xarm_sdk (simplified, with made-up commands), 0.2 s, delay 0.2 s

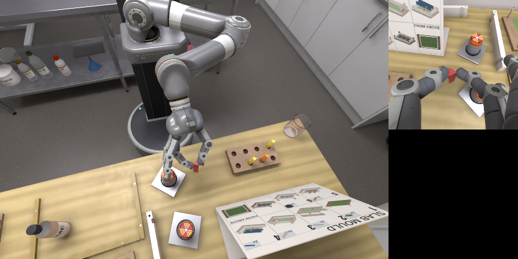R 684 67 199, 75 8 -66, 7 -100 -4, 11, tips 0 -19 175, 30 96 176, 0 15 178, -30 94 176. Camera 856 -19 770, -44 18 -88, 25 97 7
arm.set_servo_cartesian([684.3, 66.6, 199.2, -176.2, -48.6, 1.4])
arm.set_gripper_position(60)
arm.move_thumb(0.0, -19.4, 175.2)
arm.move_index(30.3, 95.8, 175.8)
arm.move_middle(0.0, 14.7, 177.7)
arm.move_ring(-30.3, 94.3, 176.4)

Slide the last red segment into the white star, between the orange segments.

arm.set_servo_cartesian([681.7, -23.9, 197.4, -179.7, -45.0, -9.1])
arm.set_gripper_position(0)
arm.move_thumb(0.0, -12.7, 172.8)
arm.move_index(30.3, 95.5, 175.9)
arm.move_middle(0.0, 3.9, 173.5)
arm.move_ring(-30.3, 95.0, 176.3)
